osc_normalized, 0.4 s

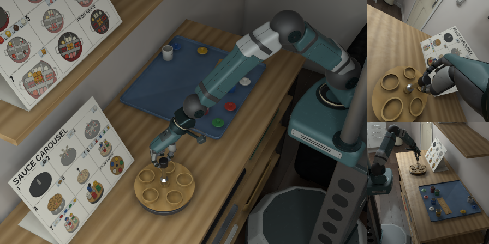R 398 533 170, 0 0 -100, 55 83 0, 12, tips 7 27 125, 22 64 125, 7 44 70. Base. Camera -294 1330 1473, 42 -55 -73, -79 -61 0

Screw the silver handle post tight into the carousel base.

[0.000, 0.000, 0.000, 0.000, 0.000, 0.000, 0.82, -0.013, -0.110, 0.018, -0.029, 0.104, 0.029, 0.000, 0.000, 0.000, 0.000, 0.000, 0.000]
